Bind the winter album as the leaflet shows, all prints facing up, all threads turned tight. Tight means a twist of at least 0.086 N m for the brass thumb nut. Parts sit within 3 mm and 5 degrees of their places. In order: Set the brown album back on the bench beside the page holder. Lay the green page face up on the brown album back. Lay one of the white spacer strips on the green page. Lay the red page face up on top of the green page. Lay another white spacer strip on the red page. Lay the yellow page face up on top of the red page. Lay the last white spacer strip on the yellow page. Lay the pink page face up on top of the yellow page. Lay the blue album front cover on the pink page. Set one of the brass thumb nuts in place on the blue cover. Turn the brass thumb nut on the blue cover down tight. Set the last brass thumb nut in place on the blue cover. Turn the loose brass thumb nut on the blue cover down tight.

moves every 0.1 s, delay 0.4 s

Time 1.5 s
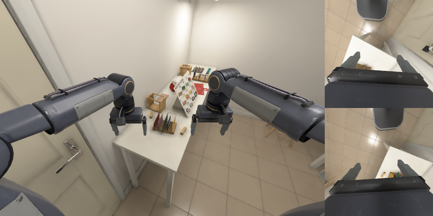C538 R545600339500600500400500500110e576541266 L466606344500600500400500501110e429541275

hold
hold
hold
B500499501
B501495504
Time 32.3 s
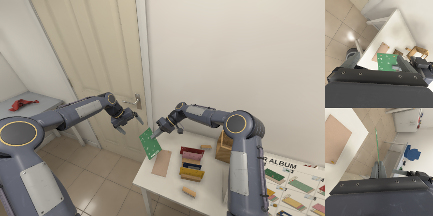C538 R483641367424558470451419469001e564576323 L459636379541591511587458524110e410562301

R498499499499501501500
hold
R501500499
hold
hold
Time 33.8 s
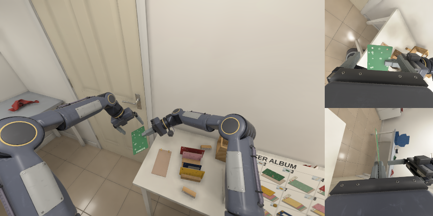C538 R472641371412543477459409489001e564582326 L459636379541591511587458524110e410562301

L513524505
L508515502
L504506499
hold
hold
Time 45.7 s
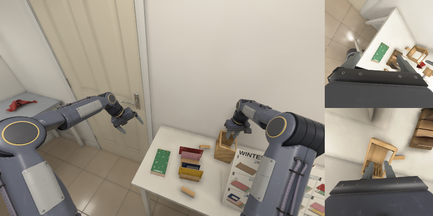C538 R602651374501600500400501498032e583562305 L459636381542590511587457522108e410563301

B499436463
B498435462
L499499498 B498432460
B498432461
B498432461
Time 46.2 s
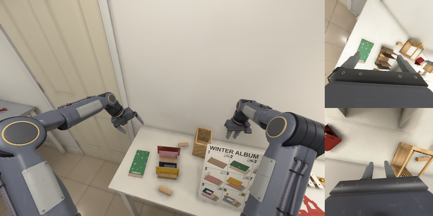C538 R602651374500600500400500498032e579562305 L459636381541590511588457522108e406563301

B498435462
B498441465
B499448470
B500456475
B500465480
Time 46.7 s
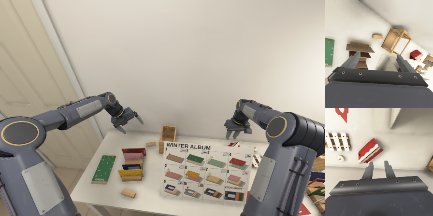C538 R602651374500600500400500498032e578562305 L459636380541590511588457522108e405563300

B500476486
B500487492
hold
hold
hold
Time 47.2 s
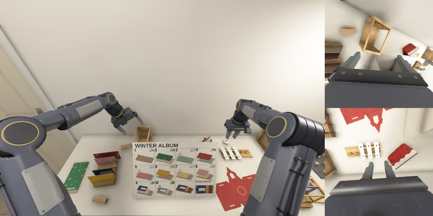C538 R601652374500600500400500498032e580562305 L458636380541591511588458522108e407563301

hold
hold
hold
hold
R499517500
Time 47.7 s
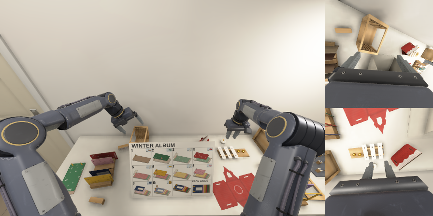C538 R602651374500600500400500498032e583562304 L459636380541590511588457522108e410563302

R498536500
R497549500
R497549501500499500500
R497542500
R497533500
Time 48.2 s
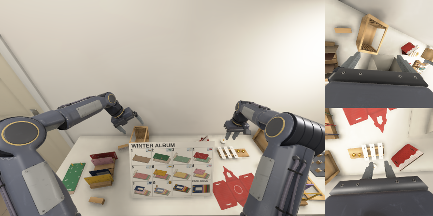C538 R602656375500600500400500498032e583563305 L459636381541590511588457522108e410563302

R498521500
R499514499
R500506499
hold
hold
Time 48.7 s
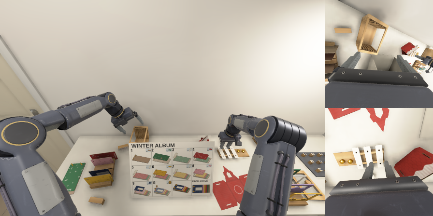C538 R600677375500600499400500497032e585573313 L459636380541590511588457522108e410563302

hold
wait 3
R498513498501499500500
R497525497
R497526497
R499516499
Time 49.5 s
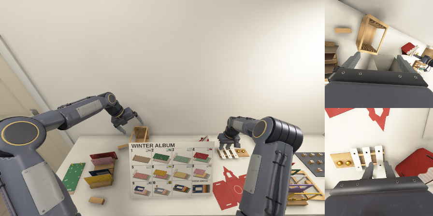C538 R600681375500600500400500497032e585575315 L459636380541590511588457522108e410563302

R500507499
hold
hold
R499499499500500500481
hold
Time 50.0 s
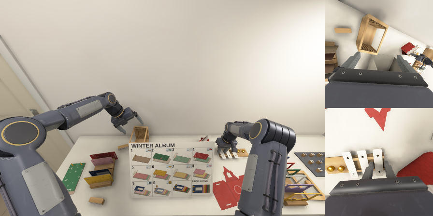C538 R599691375500600500400500496032e585579317 L459636380541590511588457522108e410563302

hold
hold
hold
hold
R498477499500499500500
R495454499500498500500
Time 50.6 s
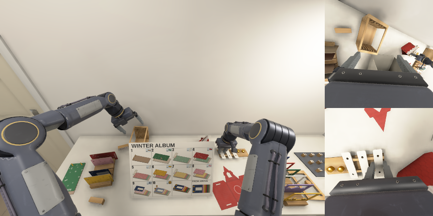C538 R599691375500600500400500496023e585580317 L459636380541590511588457522108e410563302

R485442499500495500500
R474444498500491500500
R461453498500487500500
R451462498499484500500
R444474498499481500500
R440481498500480500500
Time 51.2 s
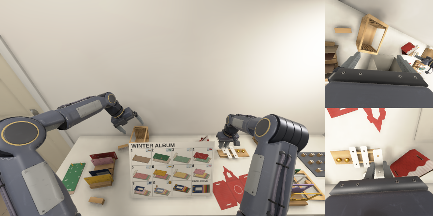C538 R595673375500600501400500491023e583570312 L459636380541590511588457522108e410563302

R437484498500479500500
R438484498500479500500
R439485498500479501500
R439486498500479500500
R438486498500479500500
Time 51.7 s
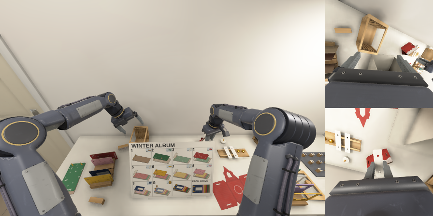C538 R567657374500600500409500459023e574559306 L459636380541590511588457522108e410563302

R437485498500480500500
R438485498500480501500
R439485498500479501500
R439485498500479500500
R441485498500480500500
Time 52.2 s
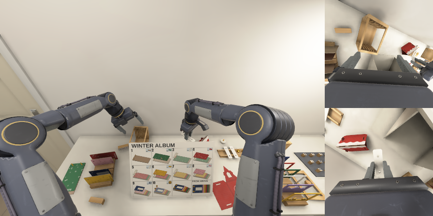C538 R538650374500600500428500430023e562557307 L459636380541590511588457522108e410563302

R450488498500483500500
R461491498501487501500
R473493498501491501500
R481494498500493500500
R492497499
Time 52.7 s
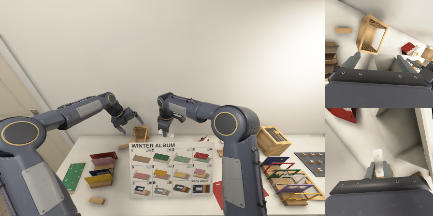C538 R502641374500600500462500407023e548559312 L459636380541590511588457522108e410563302

R498499499
hold
hold
hold
hold
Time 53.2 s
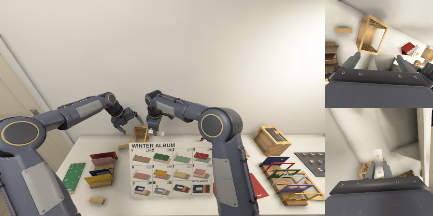C538 R491639373500600500474500403023e540562314 L459636380541590511588457522108e410563302

R502500500
hold
R502499499
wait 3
B500505503
B500515508
B499527514
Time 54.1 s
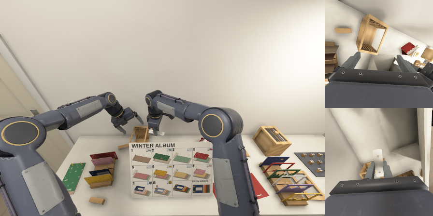C538 R492639373500600500474500403023e540562314 L459636380541590511588457522108e410563302

B499537520
B499545526
B498554531
R499500499 B497559533
B497564536
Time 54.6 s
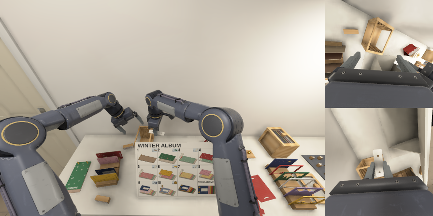C538 R491639373500600500474500403023e541562313 L459636380541591511588457522108e412563302

B497567538
B497568539
B497570539
B497566537
B497563536
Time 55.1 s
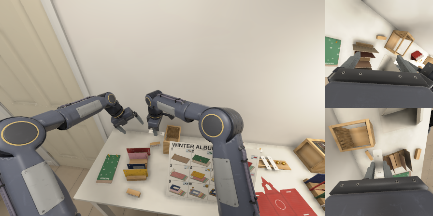C538 R492639373500600500474500403023e544562313 L459636380541590511588457522108e414563303

B498556532
B499549528
B499541523
B499531517
B499520511
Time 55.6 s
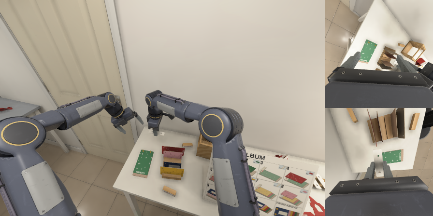C538 R492639373501600500474500403023e545562313 L459636380542590511587457522108e415563303

B500510506
hold
hold
hold
hold
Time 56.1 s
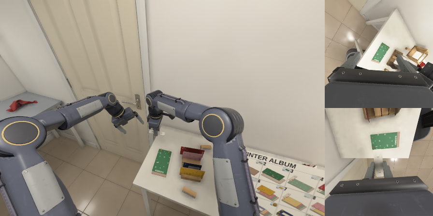C538 R492639373501600500474500403023e541562314 L460636380542590511587457522108e411563302

hold
hold
hold
R502519499
R502539499
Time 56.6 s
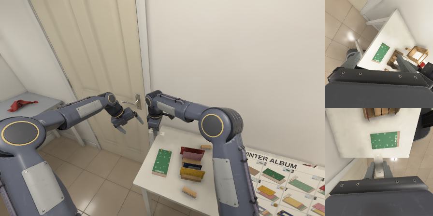C538 R492639373500600500474500403023e540562314 L459636380541590511588457522108e410563302

R503553499
R504557500
R504560499
R503558499
R503550499
R503539499
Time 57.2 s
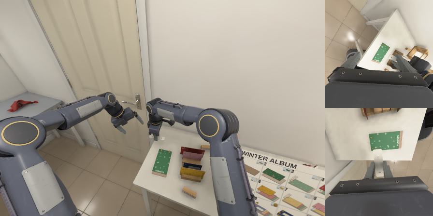C538 R492653373500600500474500403023e539566317 L459636380541590511588457522108e410563302

R502526499
R502517499
R501508499
hold
hold
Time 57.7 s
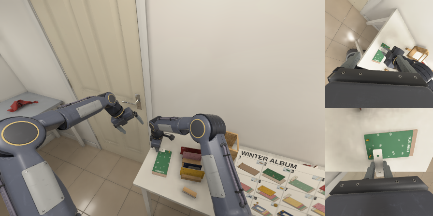C538 R493681373500600500474500403023e536578324 L459636380541590511588457522108e410563302

hold
hold
hold
R501498500
hold
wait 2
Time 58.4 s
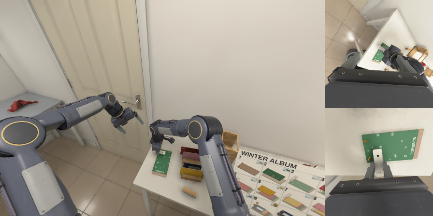C538 R493685373500600500474500403023e536580326 L459636380541590511588457522108e410563302

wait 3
R511500503
R522501508
R528502510
R526502510
R516501505
hold
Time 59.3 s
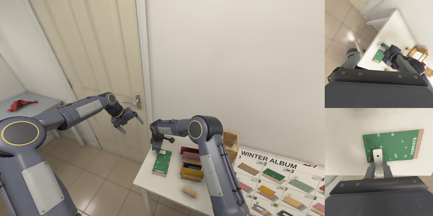C538 R495685374500600500474500403023e537580326 L459636380541590511588457522108e410563302

R501499499
hold
hold
hold
R500500499
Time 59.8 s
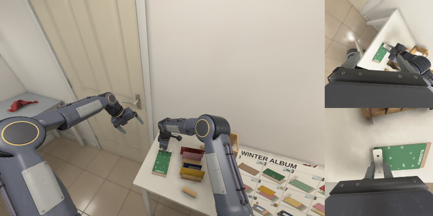C538 R505686378500600500474500403023e542581327 L459636380541590511588457522108e410563302

R500502499
R500505500
R501506499
R501506499
R501505499
R501504499
R501504499
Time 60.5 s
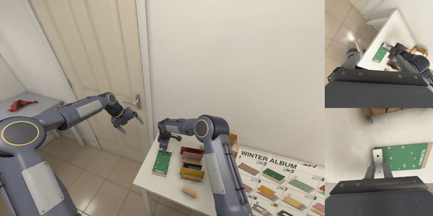C538 R504688378500600500474500403023e542582327 L459636380541590511588457522108e410563302

R500505499
R500505499
hold
hold
hold
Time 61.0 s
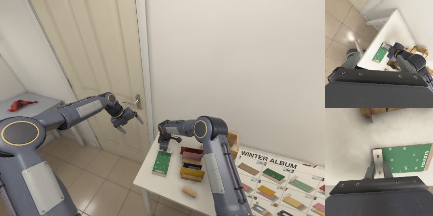C538 R505691378500600500474500403023e542584328 L459636380541590511588457522108e410563302

R501499499500500501510
R501499499500500501509
R501499499500500500500
hold
R500500499
hold
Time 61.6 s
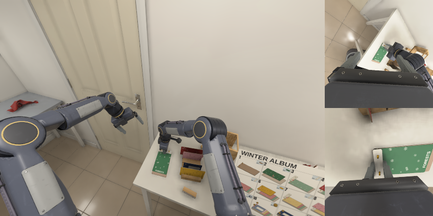C538 R505692378500600500474500403023e542585329 L459636380541590511588457522108e410563302

hold
hold
R502476499
R506453498500500500494
R519444495500499500500
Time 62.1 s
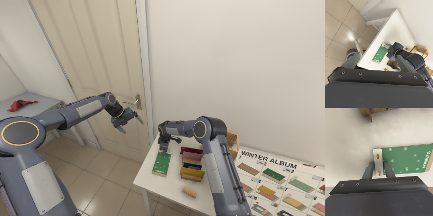C538 R505692378500600500474500403032e542585329 L459636380541590511588457522108e410563302

R536451491500498500500
R548458490500498500500
R554463488500498500500
R556466487499498500500
R555468487499498500500
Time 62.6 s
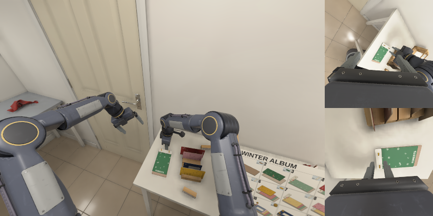C538 R508677378500600500475500403026e546575324 L459636380541590511588457522108e410563302

R549482488500498500500
R542496490500498500500
R524509494
R509514498
R501510499
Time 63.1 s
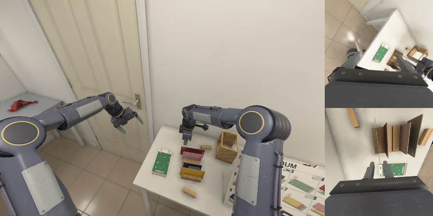C538 R535658372500600500478500402026e565560310 L459636380541590511588457522108e410563302

hold
hold
hold
hold
R500500499
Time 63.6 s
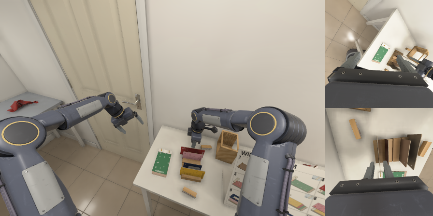C538 R546660369500600500480500402026e571559308 L459636380541590511588457522108e410563302

R499500499
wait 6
R501513500
R501525501500499500500
R501529500
R500523500
R500516499
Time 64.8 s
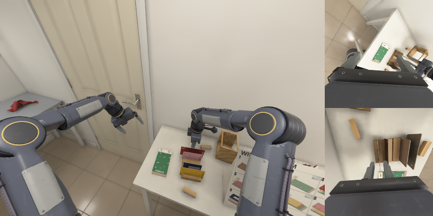C538 R546660369500600500480500402026e571559308 L459636380541590511588457522108e410563302

R500511499
R501506499
hold
R500499499
R500499499501500500474
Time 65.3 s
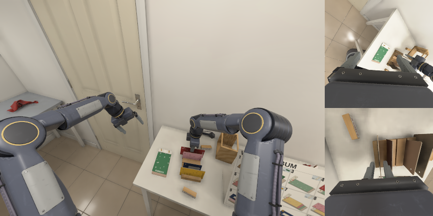C538 R546673370500600499481499402026e570565313 L459636380541590511588457522108e410563302

hold
R500499499
hold
hold
hold
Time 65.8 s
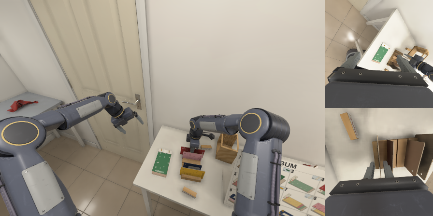C538 R546674370500600500481500402026e570565314 L459636380541590511588457522108e410563302

hold
hold
hold
hold
R500477499
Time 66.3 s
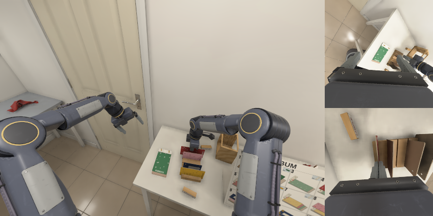C538 R546674370500600500481500402001e570565314 L459636380541590511588457522108e410563302

R500453499
R500438499500500500500
R498437498499501501500
R483446498494506505500
R467460497488512510500
R455481497484517514500
R450495497483520516500
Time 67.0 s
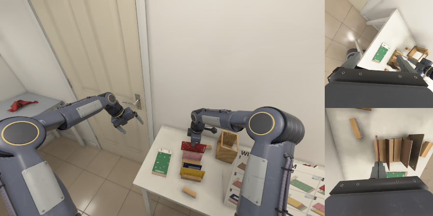C538 R546658370500600500481500402001e571559307 L459636380541590511588457522108e410563302

R446501497482520517500
R447501497482520517500
R446501498482521517500
R448500499483520516500
R447500499482520517500
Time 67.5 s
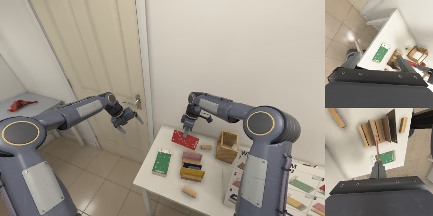C538 R529641369479596482461475411001e568560310 L459636381541590511588457522108e410563302

R447500500482521517500
R448499501483521517500
R450499501483520517500
R457499501485517515500
R466499501488514512500
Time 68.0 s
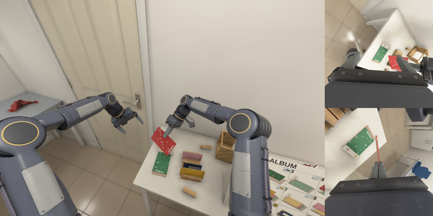C538 R500642369443576468447436443001e565571320 L459636380541590511588457522108e410563302

R476499501492510508500
R484499500495507505500
R493499500498504503500
hold
hold
